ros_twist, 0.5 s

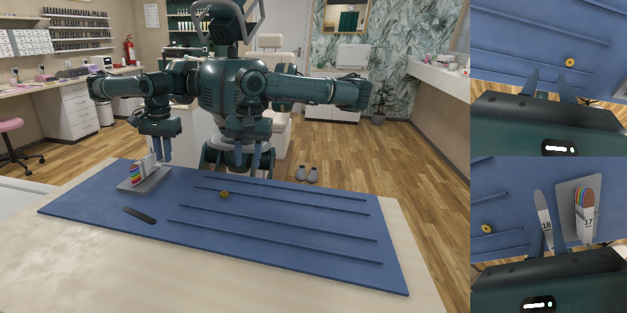R 452 -84 106, 1 1 -100, 0 -100 -1, 17. L 458 170 128, 0 0 -100, -1 -100 0, 37. Base. Camera 1073 310 442, -87 -25 -43, -27 96 0

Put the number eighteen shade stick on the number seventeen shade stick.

right_twist: {linear: {x: -0.030, y: -0.139, z: 0.030}, angular: {x: 0.00, y: 0.00, z: -0.02}}
right_gripper: {position: 0.000}
left_twist: {linear: {x: 0.000, y: 0.000, z: 0.000}, angular: {x: 0.00, y: 0.00, z: 0.00}}
left_gripper: {position: 0.037}
cmd_vel: {linear: {x: 0.000, y: 0.000}, angular: {z: 0.000}}
